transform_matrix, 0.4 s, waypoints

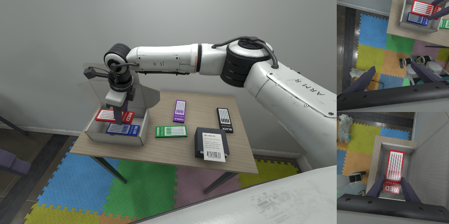R 514 89 125, 9 24 -97, 94 -35 0, 56. L 297 325 267, 0 0 -100, 0 -100 0, 128. Base. Head -14 50. Camera 145 -18 546, 62 -16 -77, -24 -97 0
right matrix: 0.337 0.937 0.089 0.514 0.906 -0.349 0.240 0.089 0.256 0.000 -0.967 0.125; gripper: 0.056
left matrix: 1.000 0.000 0.000 0.297 0.000 -1.000 0.001 0.325 0.000 -0.001 -1.000 0.267; gripper: 0.128
base: 0.000 0.000 0.000
head: -0.245 0.874

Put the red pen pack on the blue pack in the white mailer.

right matrix: 0.340 0.936 0.093 0.516 0.904 -0.353 0.241 0.089 0.259 0.002 -0.966 0.099; gripper: 0.053
left matrix: 1.000 0.000 0.000 0.297 0.000 -1.000 0.000 0.325 0.000 0.000 -1.000 0.267
head: -0.244 0.874
